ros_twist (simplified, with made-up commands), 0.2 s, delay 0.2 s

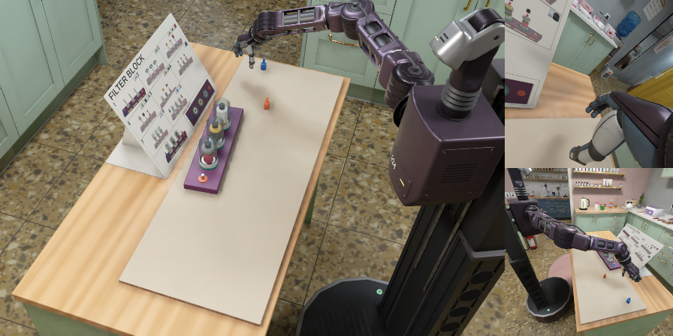R 364 -683 103, 0 1 -100, 43 -90 -1, 58, tips 12 4 104, 20 75 105, 5 74 105, -8 34 56, -18 33 50. Base. Camera 562 749 1168, -11 -67 -74, -99 13 4

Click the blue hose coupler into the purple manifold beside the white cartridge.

twist: {linear: {x: -0.113, y: -0.102, z: -0.037}, angular: {x: 0.02, y: 0.01, z: -0.20}}
gripper: {position: 0.058}
thumb: {thumb_x: 0.000, thumb_y: 0.000, thumb_z: 0.000}
index: {index_x: 0.000, index_y: 0.000, index_z: 0.000}
middle: {middle_x: 0.000, middle_y: 0.000, middle_z: 0.000}
ring: {ring_x: 0.000, ring_y: 0.000, ring_z: 0.000}
little: {little_x: 0.000, little_y: 0.000, little_z: 0.000}
cmd_vel: {linear: {x: 0.000, y: 0.000}, angular: {z: 0.00}}
